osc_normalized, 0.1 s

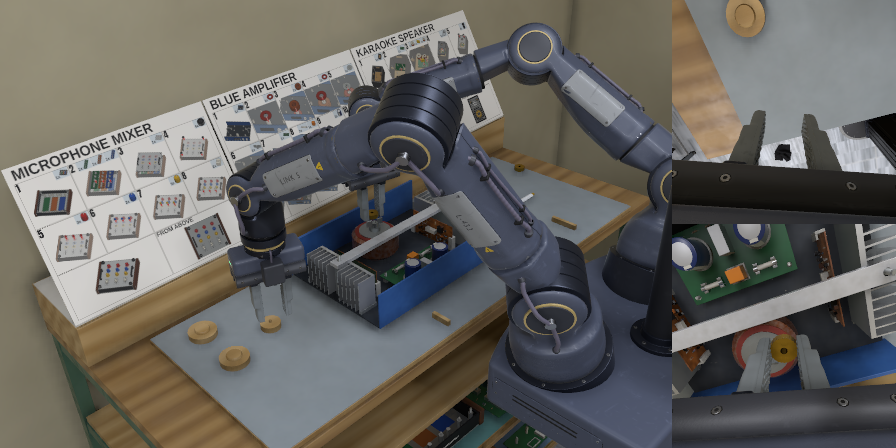R 545 73 990, -1 0 -100, 25 97 0, 23. L 413 426 1013, 0 0 -100, -38 -93 0, 34. Base. Camera -377 949 1730, 65 -55 -51, -67 -74 -6

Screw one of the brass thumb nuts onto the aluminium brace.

[-0.032, 0.160, 0.012, -0.011, -0.012, 0.073, 1.00, 0.000, 0.000, 0.000, 0.000, 0.000, 0.000, 0.38, 0.000, 0.000, 0.000]
